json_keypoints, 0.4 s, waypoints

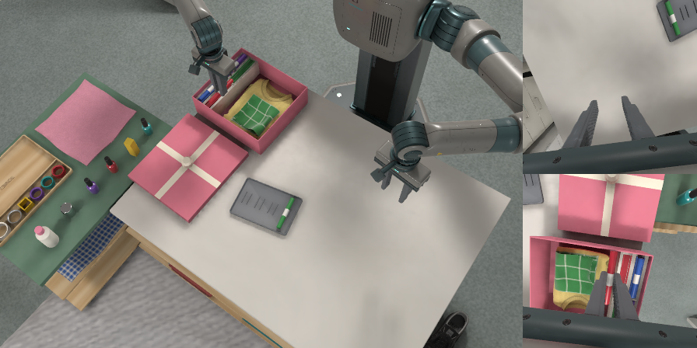R 520 -283 147, 0 0 -100, -4 -100 0, 13. L 558 338 212, 0 0 -100, -15 -99 0, 46. Base. Camera 1190 505 1527, -32 -33 -89, -59 80 -8
{"right": {"points": [519.6, -282.8, 266.8, 520.6, -266.5, 146.8, 519.2, -299.3, 146.9]}, "left": {"points": [557.8, 337.6, 332.2, 552.7, 305.6, 212.1, 562.5, 370.6, 212.3]}, "base": [0.0, 0.0, 0.000]}

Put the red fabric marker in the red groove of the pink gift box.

{"right": {"points": [505.4, -314.0, 240.8, 505.4, -299.2, 120.9, 504.9, -327.9, 120.8]}, "left": {"points": [557.7, 338.2, 331.8, 552.6, 306.0, 211.7, 562.4, 371.1, 211.9]}, "base": [-0.3, -0.1, 0.000]}
